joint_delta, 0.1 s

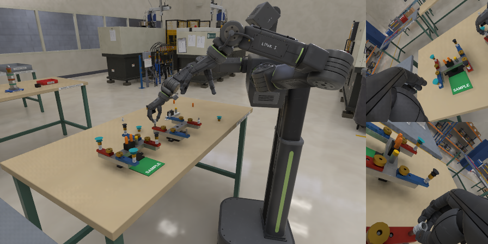R joints 92 -1 -108 68 69 -43 49, 588 149 110, 3 3 -100, 82 57 4, 6, tips 13 29 104, 20 50 105, 6 46 105, -8 36 47, -18 35 43. L joints 68 122 -44 119 111 -70 5, 317 472 350, 0 0 -100, -100 0 0, 81, tips 13 10 103, 18 -89 104, 3 -89 105, -11 -90 102, -24 -88 86. Torso joints 745. Base. Camera 220 1203 521, 19 -91 -36, -98 -20 0

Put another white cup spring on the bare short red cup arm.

R491498497494492506502494t500509497i499494498m500496498r500500500l500499501 B500500500
